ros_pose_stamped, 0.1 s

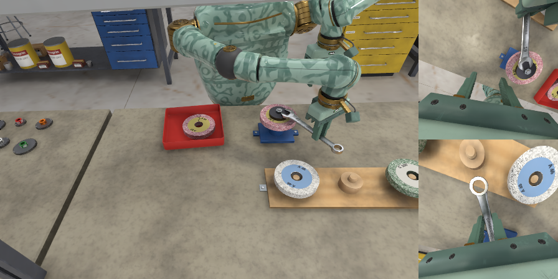R 557 81 120, -1 0 -100, 31 -95 0, 19. L 402 148 198, 1 0 -100, -7 -100 0, 50. Base. Camera 1037 -335 678, -70 12 -71, 22 97 -6
right_pose: {position: {x: 0.5565, y: 0.0812, z: 0.1198}, orientation: {x: -0.988, y: -0.156, z: 0.002, w: 0.001}}
right_gripper: {position: 0.0186}
left_pose: {position: {x: 0.4016, y: 0.1481, z: 0.1981}, orientation: {x: -0.999, y: 0.033, z: -0.003, w: 0.002}}
left_gripper: {position: 0.0501}
base: {forward: 0.0000, left: 0.0000, turn_left: 0.000}

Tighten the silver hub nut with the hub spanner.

right_pose: {position: {x: 0.5502, y: 0.0772, z: 0.1203}, orientation: {x: -0.988, y: -0.156, z: 0.005, w: 0.002}}
right_gripper: {position: 0.0002}
left_pose: {position: {x: 0.4014, y: 0.1477, z: 0.1982}, orientation: {x: -0.999, y: 0.033, z: -0.003, w: 0.003}}
base: {forward: -0.0001, left: 0.0000, turn_left: 0.000}
